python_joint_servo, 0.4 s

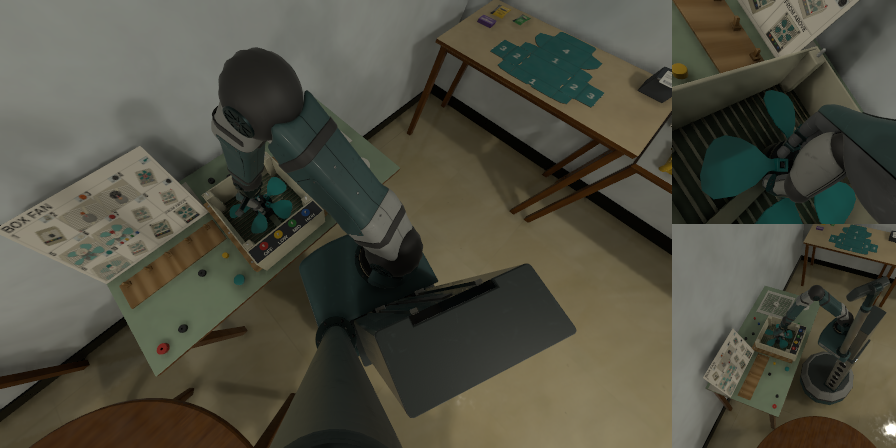R joints -37 39 118 4 0, 417 287 828, -25 -19 -95, 76 57 -31, 15, tips 15 26 124, 15 68 126, 6 43 74. Torso joints 647. Base. Camera -8 152 1573, 34 -13 -93, -37 -93 0
arm.servo_j([-0.645, 0.674, 2.066, 0.070, -0.005])
arm.gripper.move(0.015)
arm.move_thumb(0.015, 0.026, 0.124)
arm.move_index(0.015, 0.068, 0.126)
arm.move_middle(0.006, 0.043, 0.074)
torso.move(0.647)
base.move(0.000, 0.000, 0.000)

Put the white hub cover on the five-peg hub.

arm.servo_j([-0.642, 0.662, 2.090, 0.057, -0.007])
arm.gripper.move(0.014)
arm.move_index(0.015, 0.068, 0.125)
